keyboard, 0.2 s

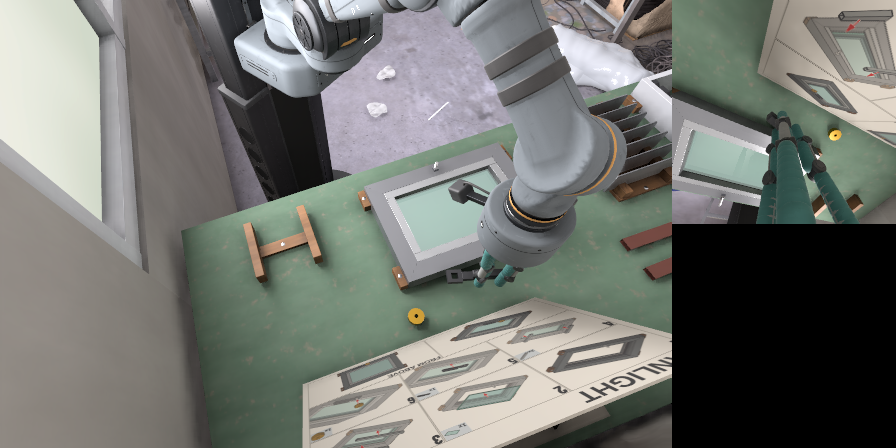R 200 597 239, 1 100 -1, 0 -1 -100, 22. Base. Camera 661, -7 86 50, 100 9 0

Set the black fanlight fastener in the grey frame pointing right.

> a7 r15 w14 e10 x11
